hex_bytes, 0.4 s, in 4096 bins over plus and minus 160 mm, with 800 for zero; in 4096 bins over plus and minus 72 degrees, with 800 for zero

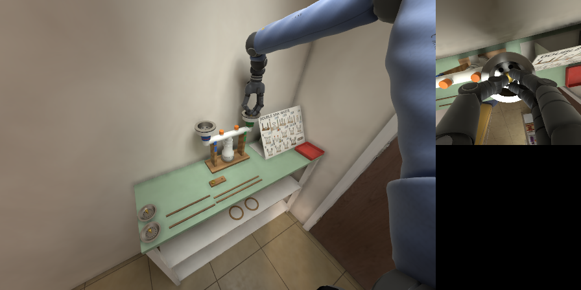R 200 384 805, 0 100 0, 98 0 21, 0, tips 0 -11 176, 15 10 178, -15 11 179. Base. Head -8 38. Camera 717, 0 62 78, 100 0 0

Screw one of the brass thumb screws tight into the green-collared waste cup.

7FC8037FC8077FDCD9FFF8008467DF8007D77EA8007DB7E9800800800800800
